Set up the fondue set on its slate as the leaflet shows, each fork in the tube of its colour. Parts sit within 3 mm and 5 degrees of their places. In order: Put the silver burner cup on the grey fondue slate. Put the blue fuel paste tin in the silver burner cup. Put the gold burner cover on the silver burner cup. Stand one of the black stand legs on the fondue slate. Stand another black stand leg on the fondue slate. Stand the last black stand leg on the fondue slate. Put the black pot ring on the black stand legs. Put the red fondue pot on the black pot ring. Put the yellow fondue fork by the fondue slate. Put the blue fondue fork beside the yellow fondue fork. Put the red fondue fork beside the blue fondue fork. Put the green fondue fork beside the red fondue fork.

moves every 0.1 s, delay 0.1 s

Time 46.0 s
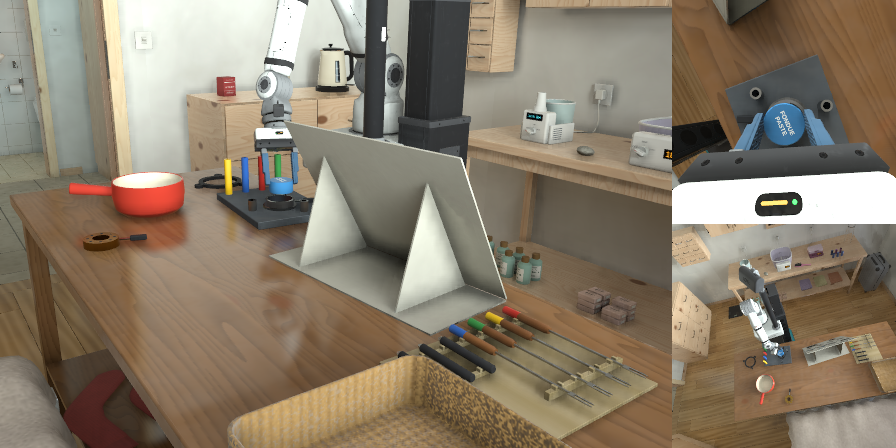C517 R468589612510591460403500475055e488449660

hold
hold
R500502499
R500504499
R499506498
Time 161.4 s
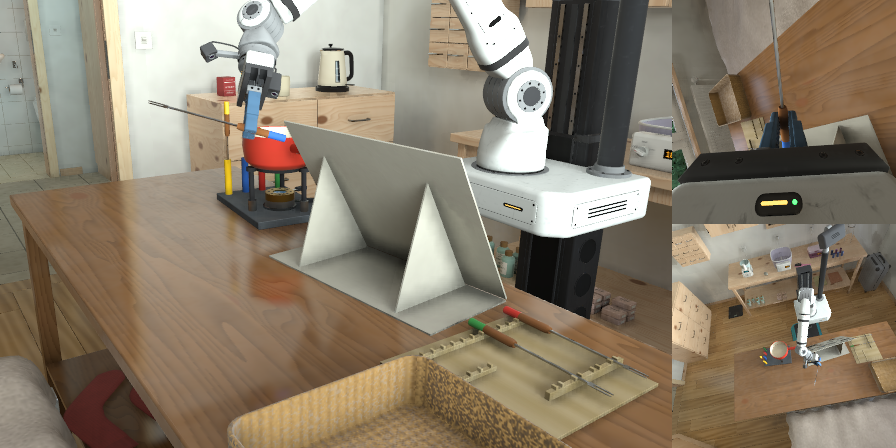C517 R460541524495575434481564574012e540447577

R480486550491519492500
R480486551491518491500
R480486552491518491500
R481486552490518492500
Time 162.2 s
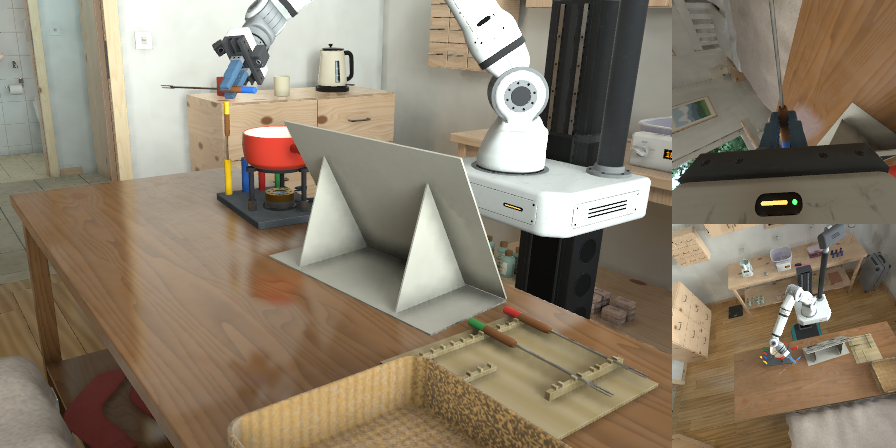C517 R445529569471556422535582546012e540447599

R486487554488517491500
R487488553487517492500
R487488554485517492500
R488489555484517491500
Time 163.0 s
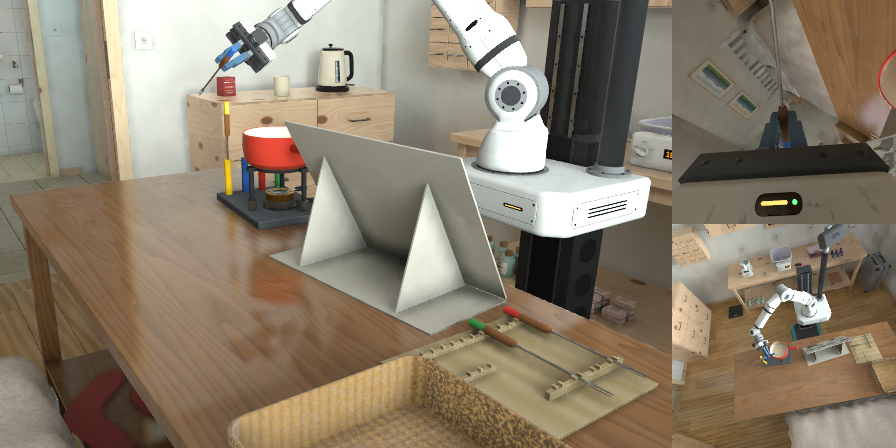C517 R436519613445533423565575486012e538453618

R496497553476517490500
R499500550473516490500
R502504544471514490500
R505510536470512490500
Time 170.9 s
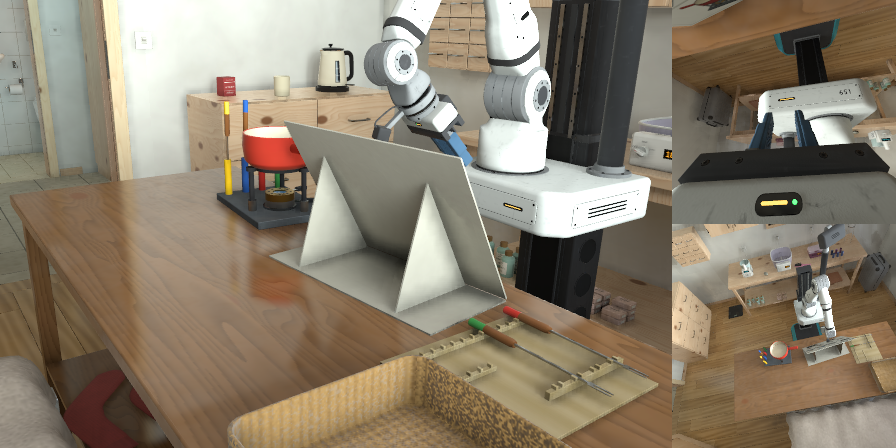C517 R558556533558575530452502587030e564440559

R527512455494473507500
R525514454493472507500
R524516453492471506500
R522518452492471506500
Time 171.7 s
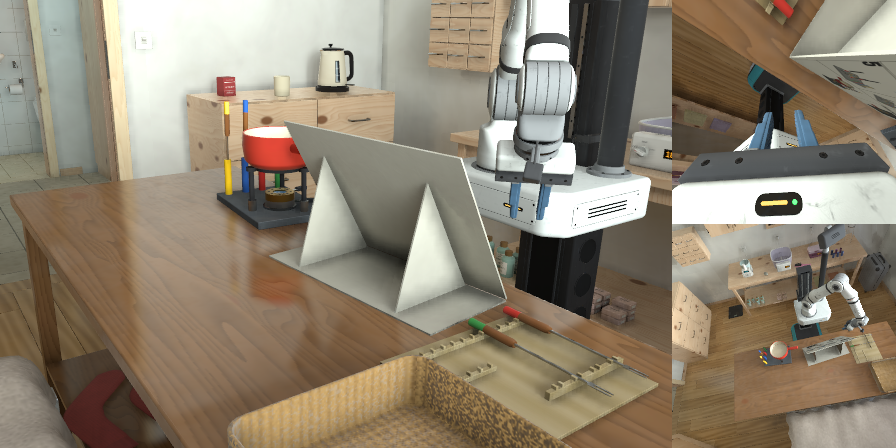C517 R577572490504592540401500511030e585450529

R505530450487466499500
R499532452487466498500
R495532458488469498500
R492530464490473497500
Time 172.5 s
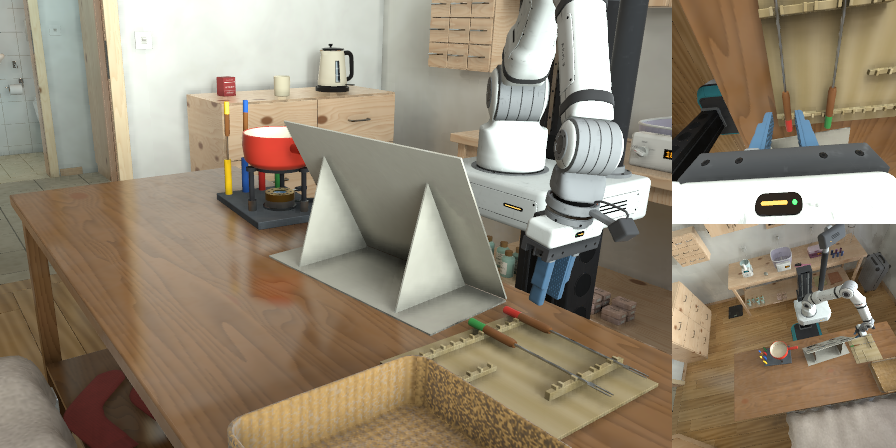C517 R575592462491599513417500444030e587463514

hold
hold
R500504501
R500509501
R499515502
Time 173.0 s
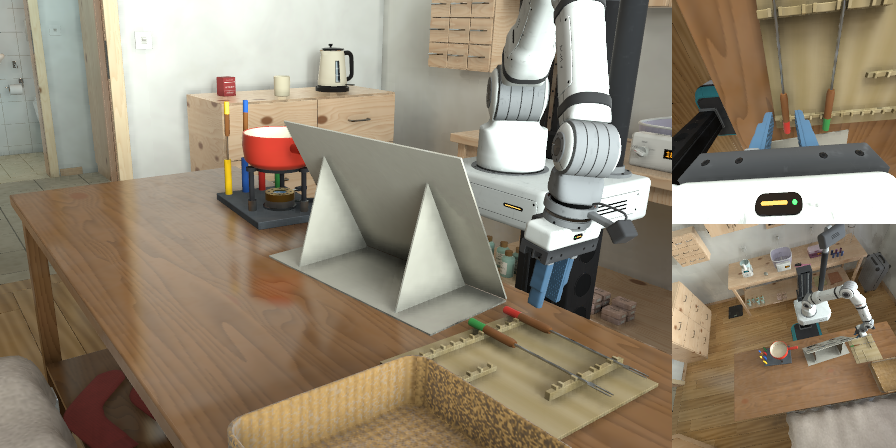C517 R574594462491599513417500444030e587464513

R498519502
R499520501
R499518501499499500500
R500513501
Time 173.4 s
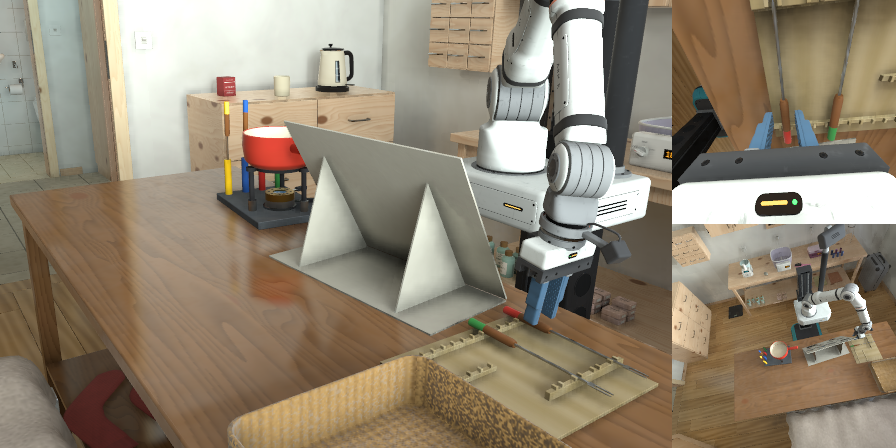C517 R574602463491599513417500444030e586469509

R500508501500500500500
hold
hold
hold
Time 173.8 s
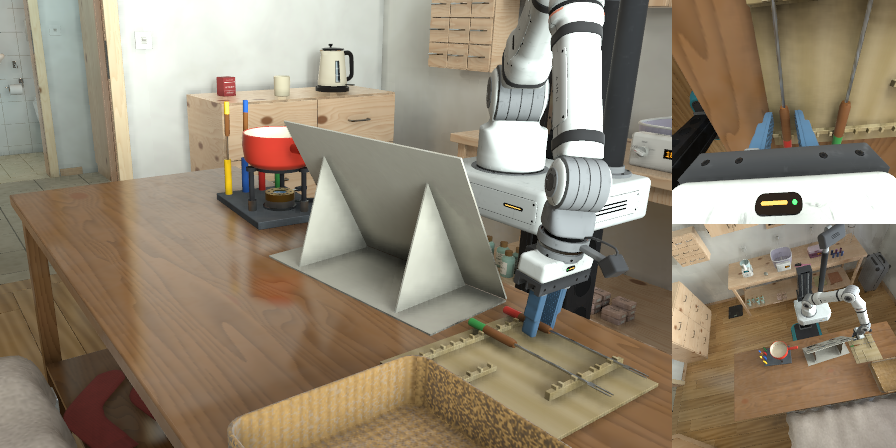C517 R574605463491599513418500443030e586470508

R500500500500500500470
hold
hold
hold
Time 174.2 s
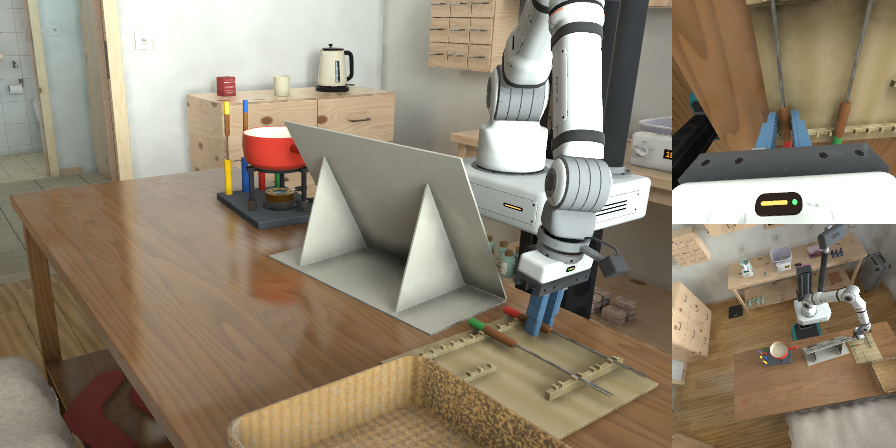C517 R574605463491599513418500443013e586470508

hold
hold
R500498500
R500495500
R501489501499501500500
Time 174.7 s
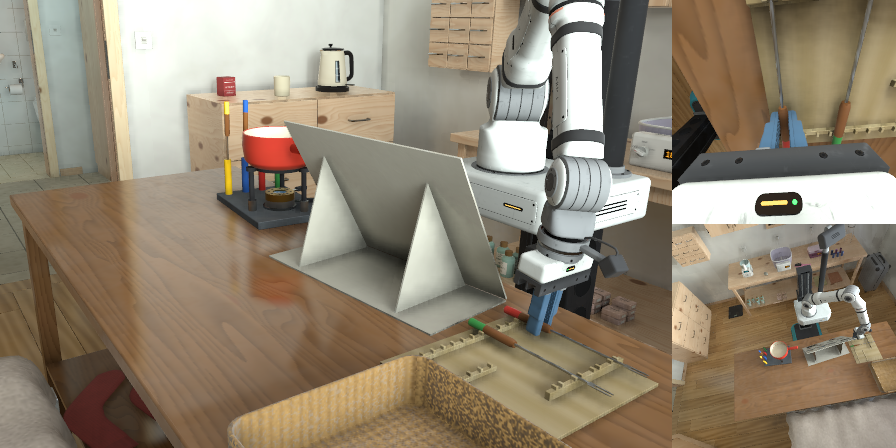C517 R574605463491599513418500443012e586470509

R502480501498503499500
R504469502497506498500
R505460505495510497500
R506454509493515497500
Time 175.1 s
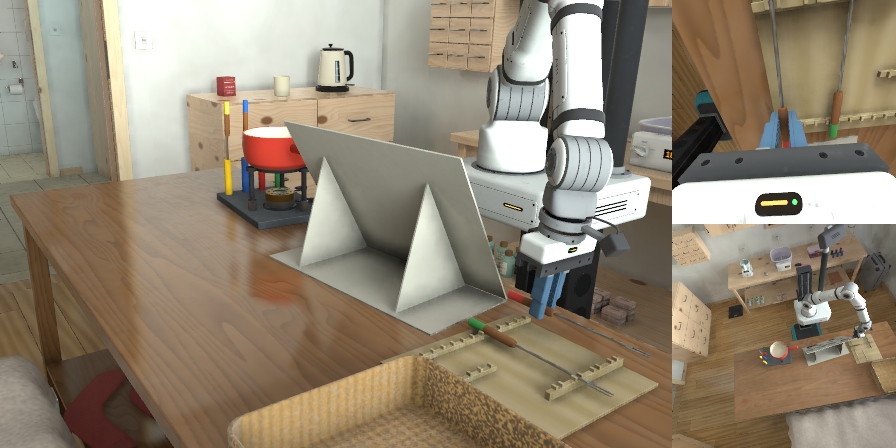C517 R575594464493599510414499449012e586460517

R504449513492520496500
R501448516492522494500
R496450520491524493500
R492452524491525493500
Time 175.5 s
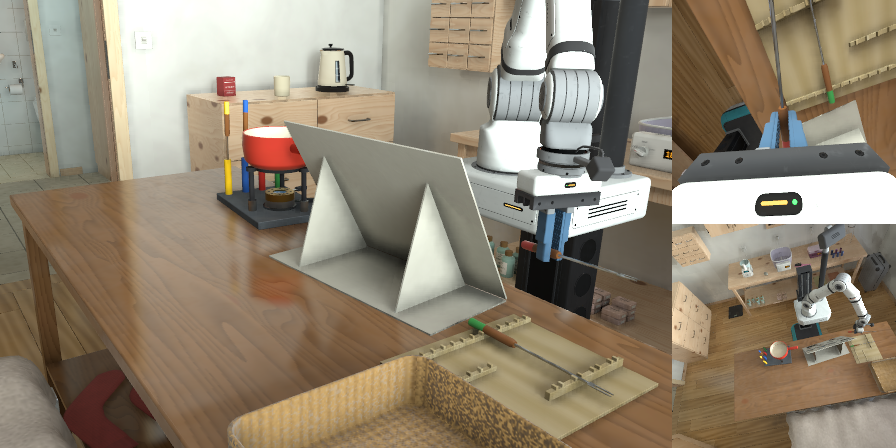C517 R576572469501600497403501477012e586445537

R488455528492525493500
R484458530492524492500
R481461532492524492500
R478464534492524492500
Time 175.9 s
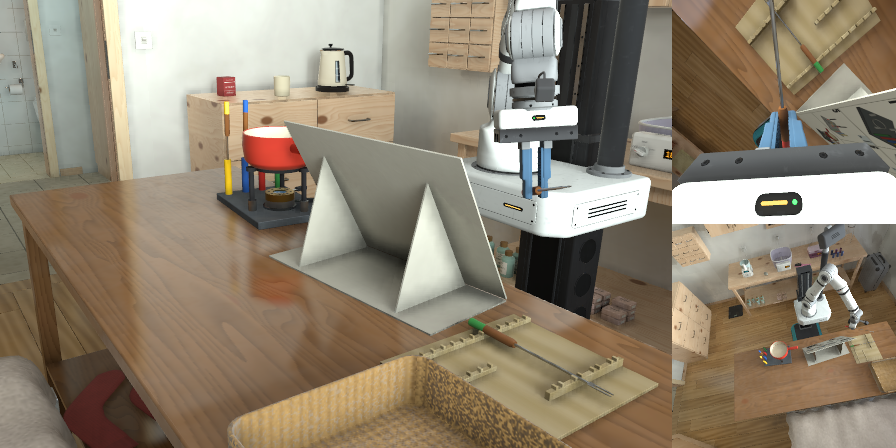C517 R572556480508598484401509509012e586436556

R476467536493524492500
R474471537493524492500
R472473539494523491500
R471475540494522491500
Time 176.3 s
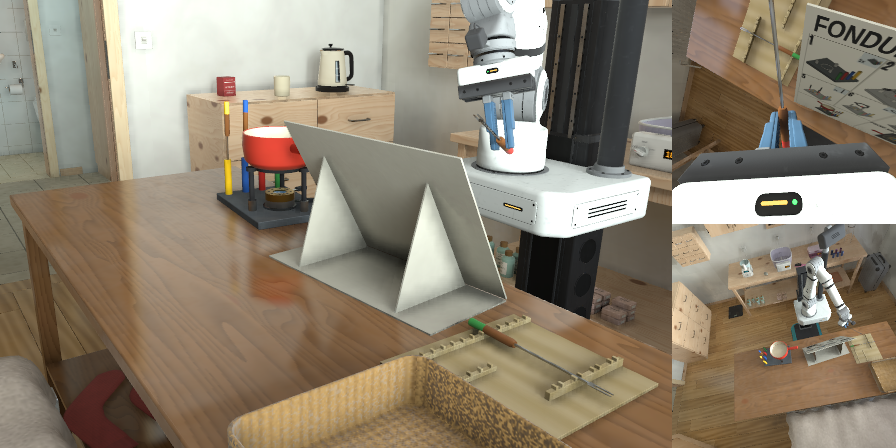C517 R562541495511594468412524542012e591431580

R470477540494522491500
R470480541494521491500
R469481541494521491500
R468483542494521491500
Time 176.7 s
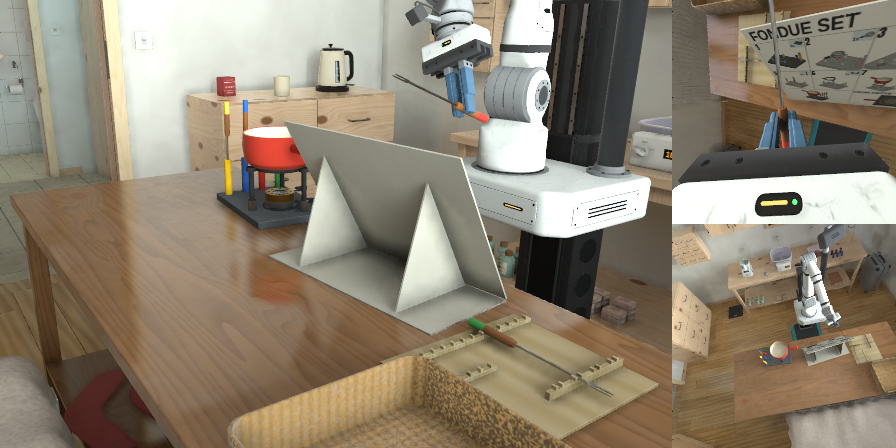C517 R548530515511588453438543566012e604431595

R467484542494520491500
R467485543494520491500
R467487543494519490500
R467488544493519490500
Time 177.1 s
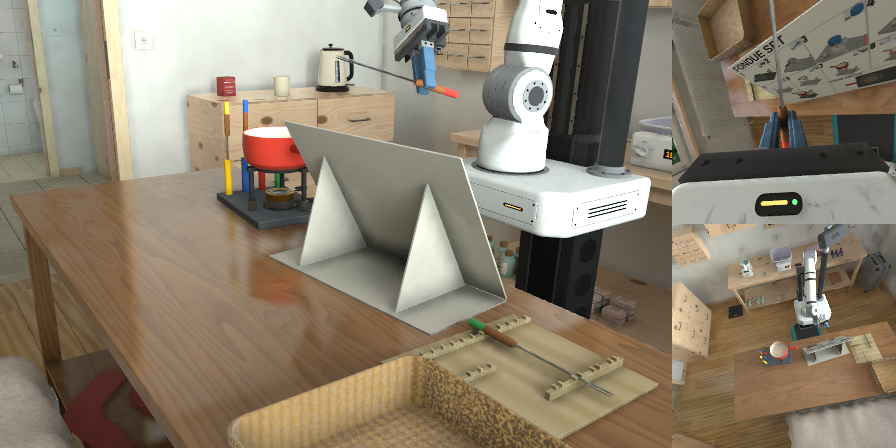C517 R537523531507582443464555575012e609432594

R466489544493519490500
R467490545493518490500
R466490545493518490500
R466492546492518489500
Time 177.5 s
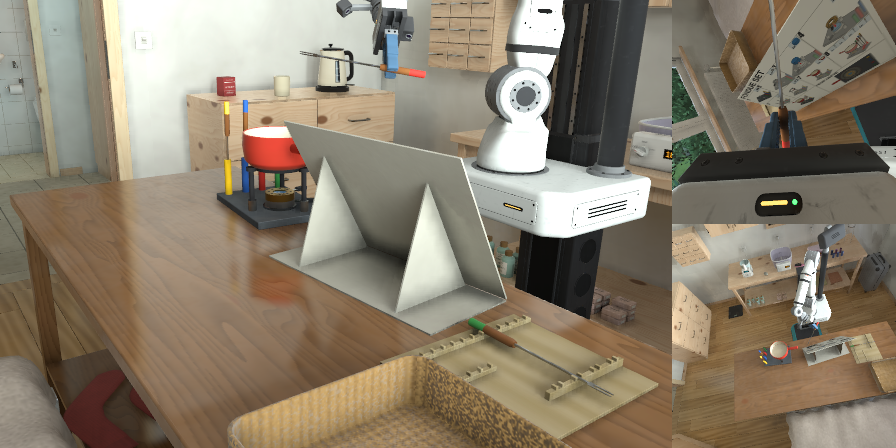C517 R523518550501574432494567574012e604431588

R467493546491518489500
R467494546491518489500
R467494546491517489500
R467495547490517489500
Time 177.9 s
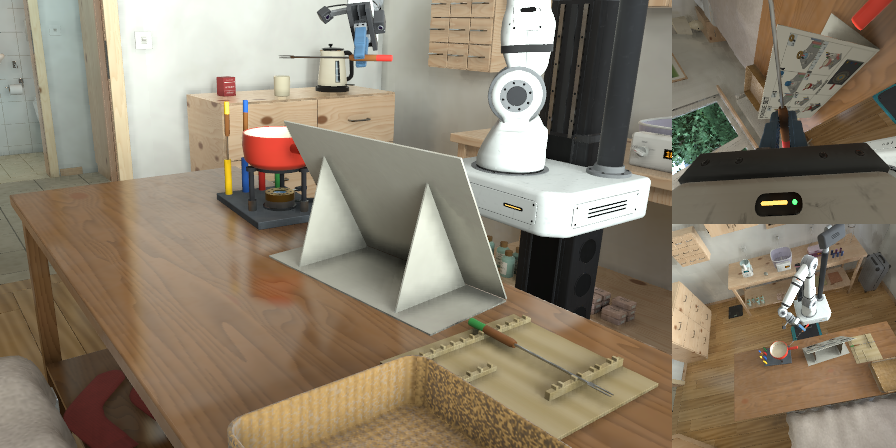C517 R508514572491563423528576559012e587431591

R467496547489517488500
R467497547488517488500
R467498547488517488500
R467499548487517488500
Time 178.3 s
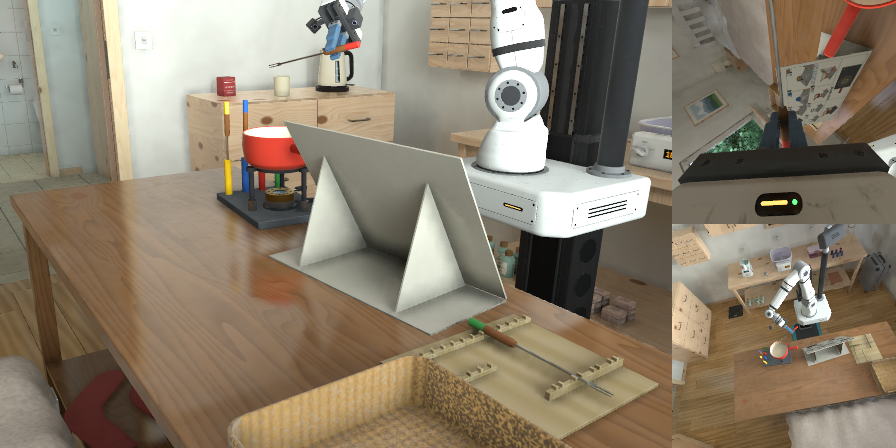C517 R494512593481552417553577536012e572434602

R467500547486517488500
R467502547485518488500
R467503548484518488500
R468504548482518488500
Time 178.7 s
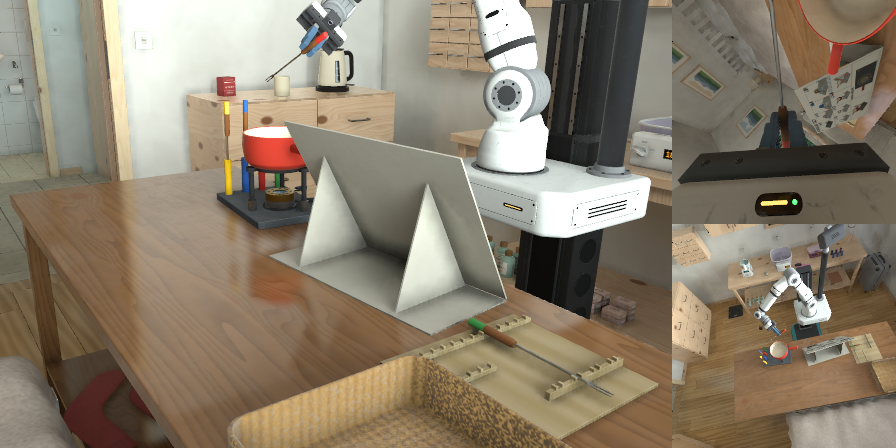C517 R482512611469540414570571508012e563439613

R467506547480518488500
R468509545478518488500
R468512544476519488500
R469515541474519489500
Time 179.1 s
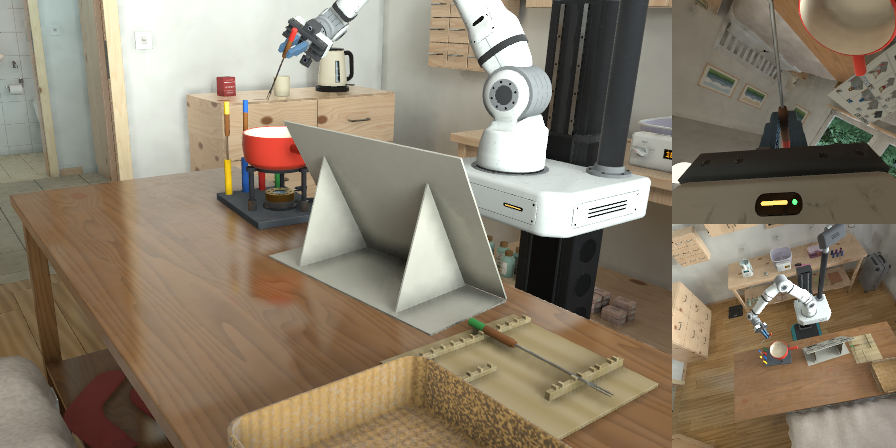C517 R467515634450520416579550464012e550452631

R471519536473518490500
R474523528473517491500
R477527520474515493500
R482528512478512496500
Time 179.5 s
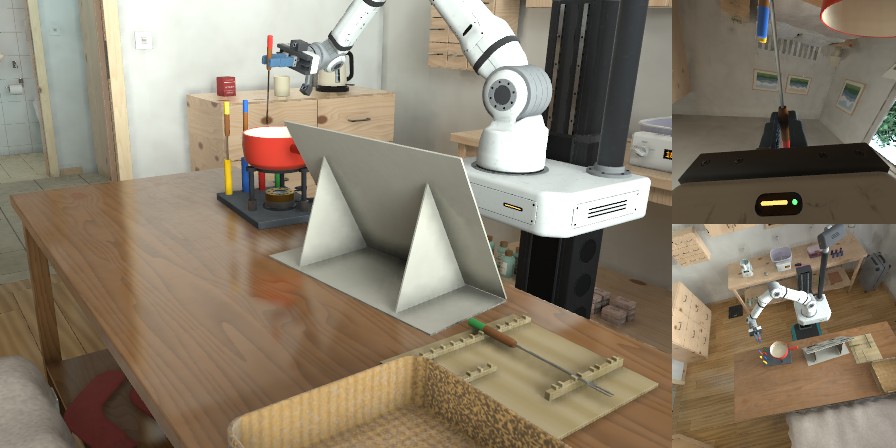C517 R455523648431497428570518431012e542463641

R488526506484508498500
R494520502490505498500
R498513500
R499506500
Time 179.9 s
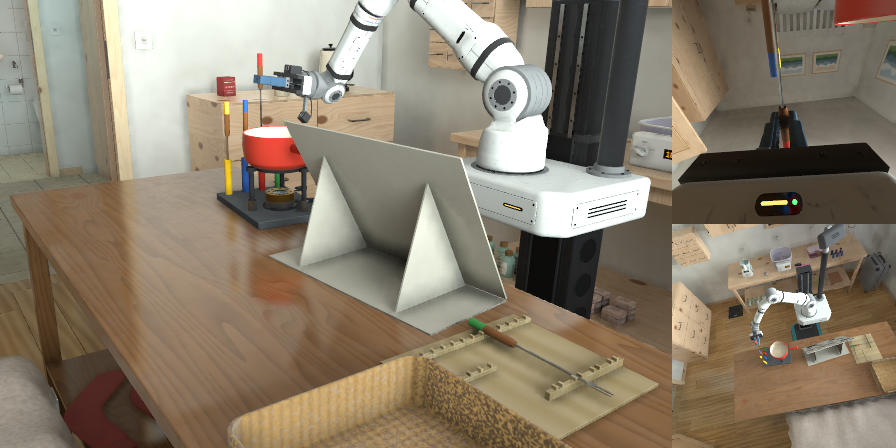C517 R451533651423485438563500422012e538470644

R500502500
hold
R500500499
hold
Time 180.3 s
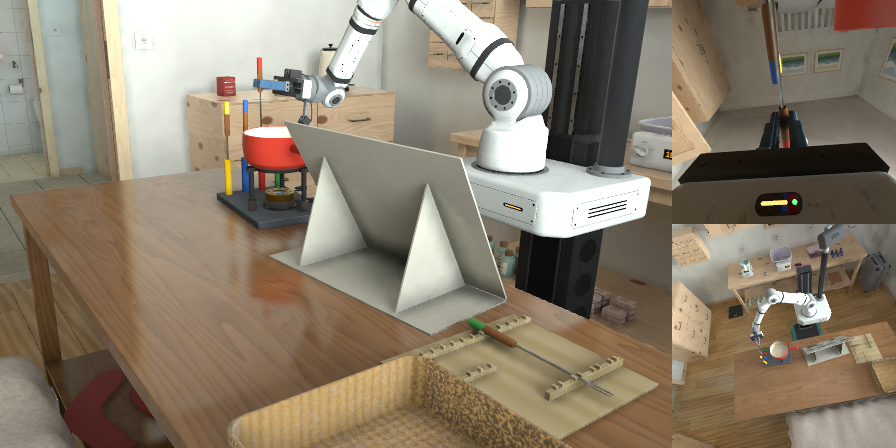C517 R451534651423486438563500422012e538470645

hold
R500501499
R500503499
R499505499
R499506499
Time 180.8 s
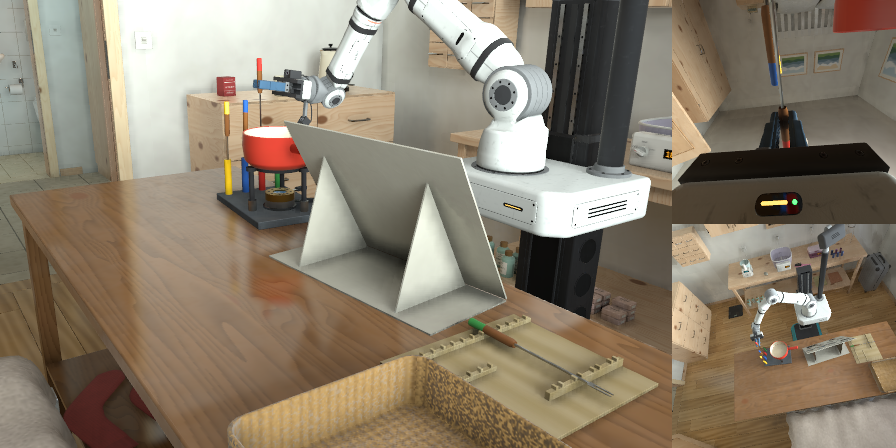C517 R450534650423486438563500422012e537471645

R500506499
R500505500
R500504500
R500504500
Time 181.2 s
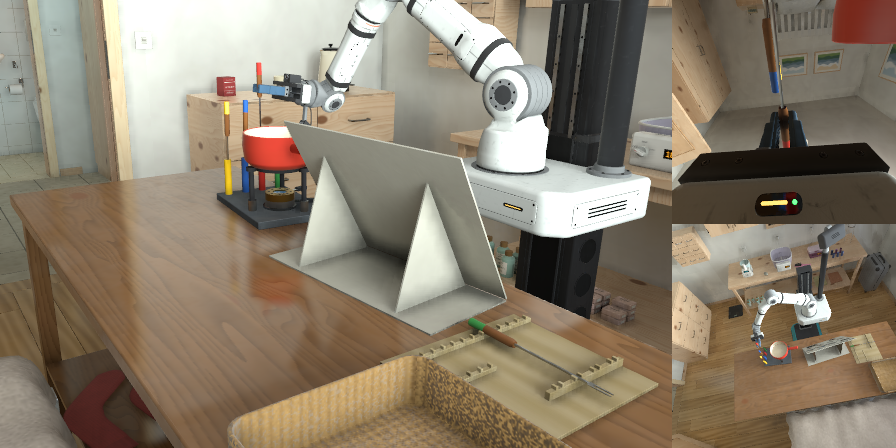C517 R450537650423486438563500422012e536473646

hold
hold
hold
R500504500
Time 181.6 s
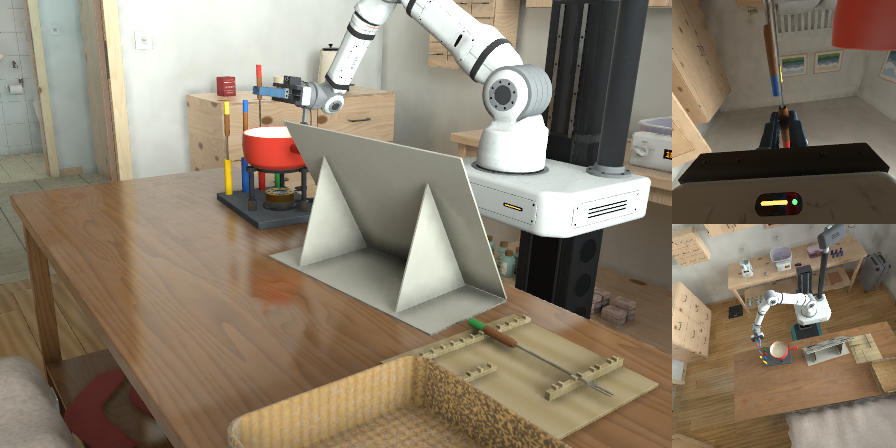C517 R450538650423486438563500422012e536473646

R500510500
R500518500
R500525500
R500530500
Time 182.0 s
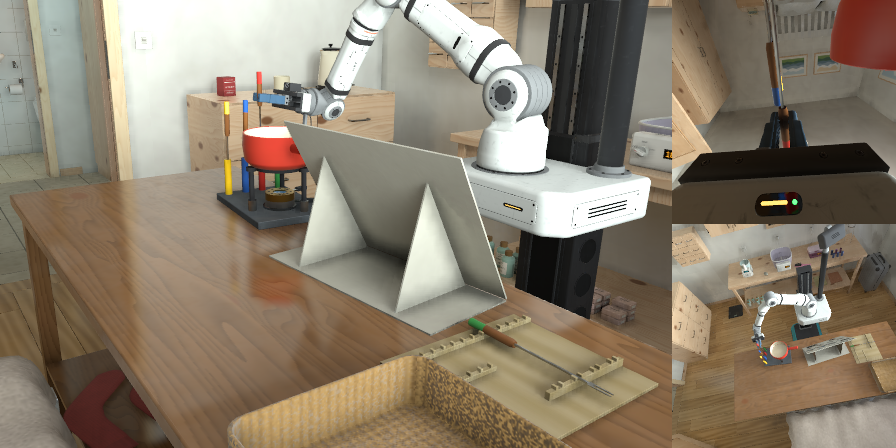C517 R450544650423485438563500422012e535476647

R500531500
R500527500
R500523500
R500516500
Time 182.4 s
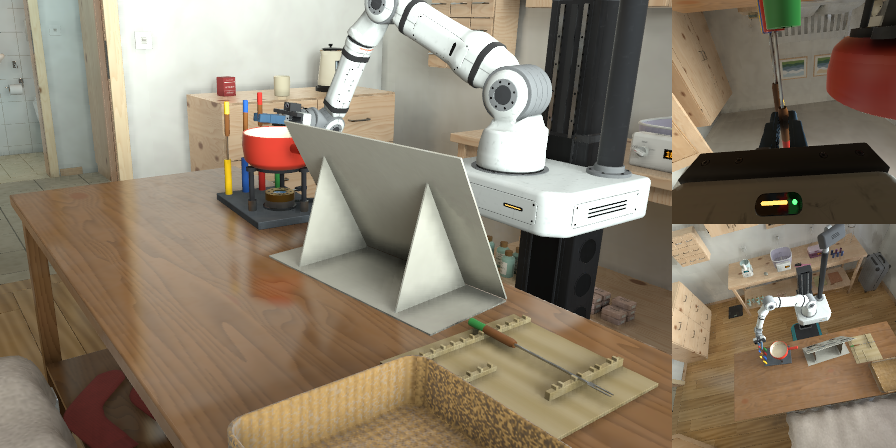C517 R450556650423485438563500422012e531485651

R500508500
R500502500
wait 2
R500501500500500500518
hold
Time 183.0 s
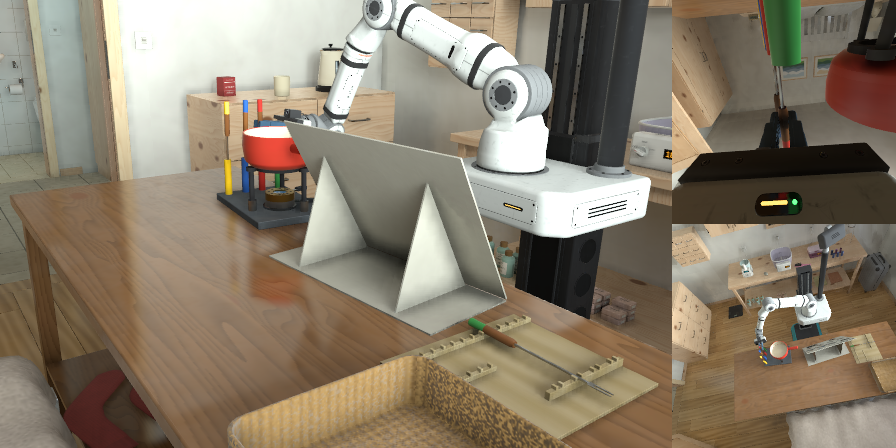C517 R450559650423485438563500422012e530488652

hold
hold
hold
hold
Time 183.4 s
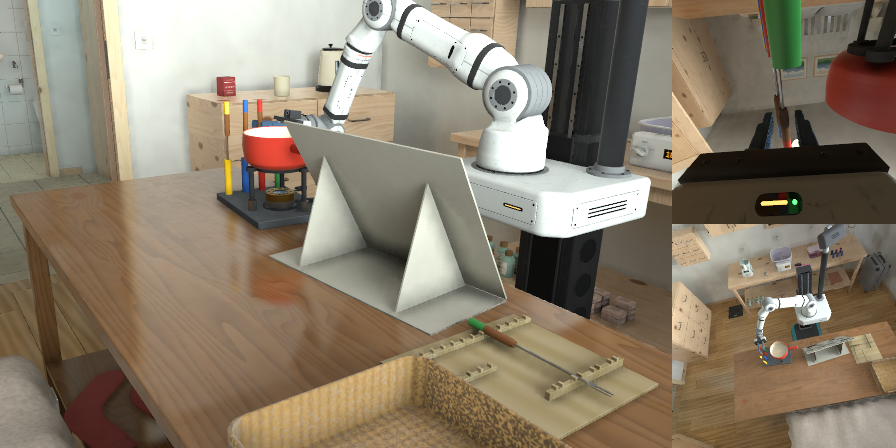C517 R450559650423485438563500422030e530489652

hold
hold
R503498502
R506496504
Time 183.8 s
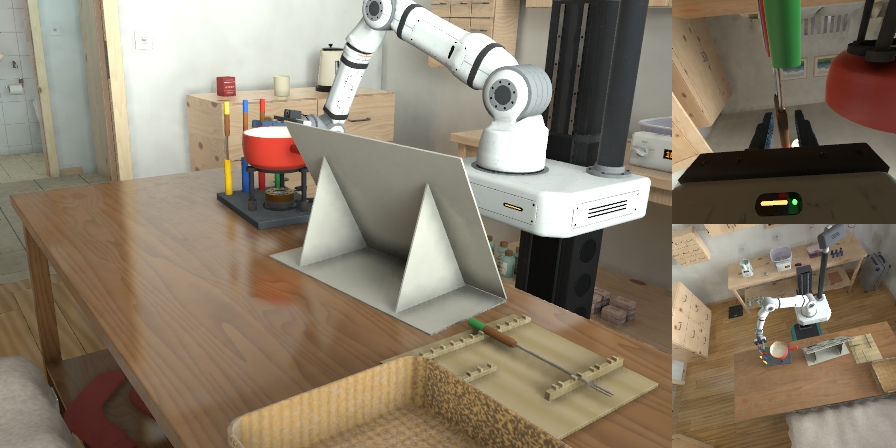C517 R451559650423485438563500422030e530488652

R513492507501498500500
R520489507502495499500
R531488502504488498500
R539489493507480497500
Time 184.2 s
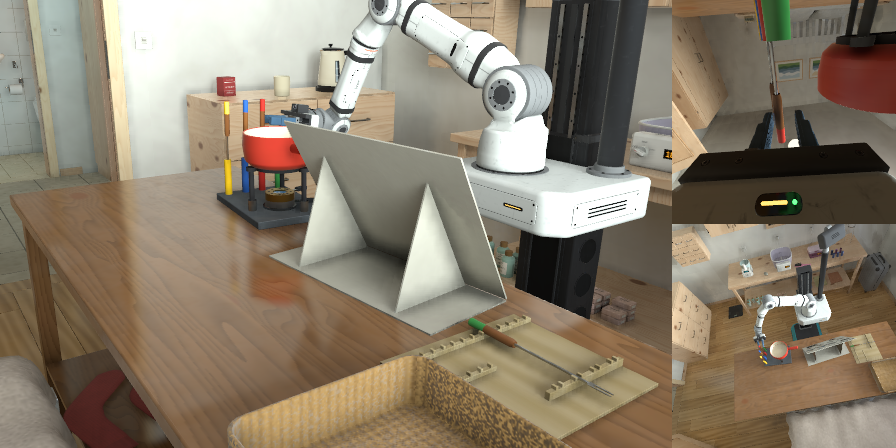C517 R459555652429488431569501428030e535484654

R546490482509473497500
R551491473511468496500
R552492467512466497500
R551492463511466498500
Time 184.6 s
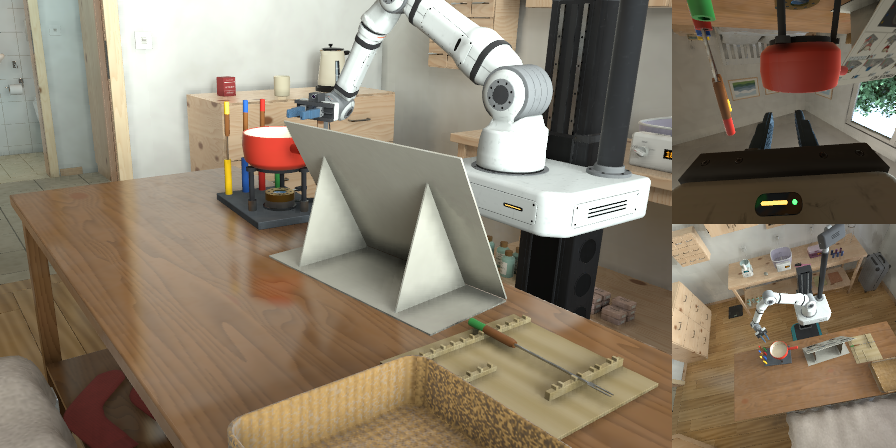C517 R480551642464504407593506464030e539477652

R549493460510467499500
R548494459510468500500
R546495458510469500500
R545495458510470501500
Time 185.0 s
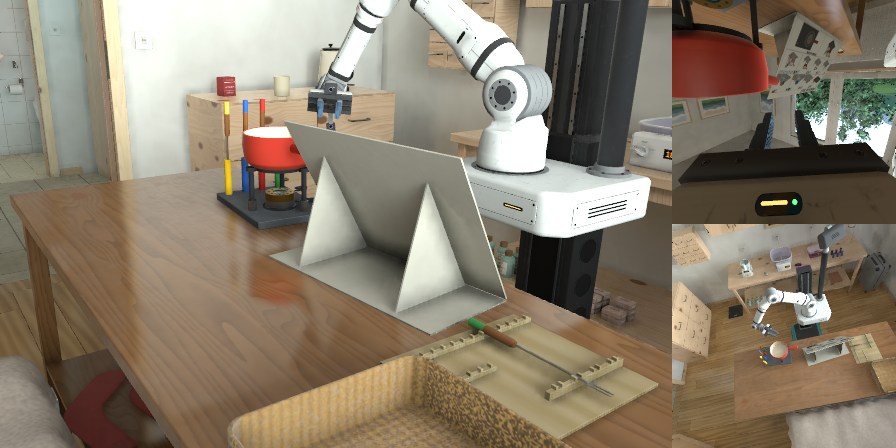C517 R501548625509518402599507510030e538466641

R543496458509471502500
R542496458508472502500
R540497458508472503500
R539497457508473504500
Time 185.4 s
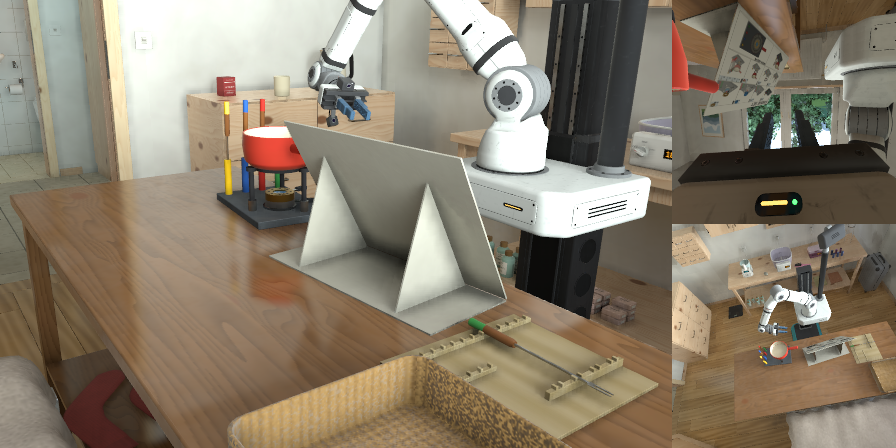C517 R518547607546531417586506550030e539455624

R538497457507474504500
R537498457507474504500
R536499457506474505500
R535499457505474506500
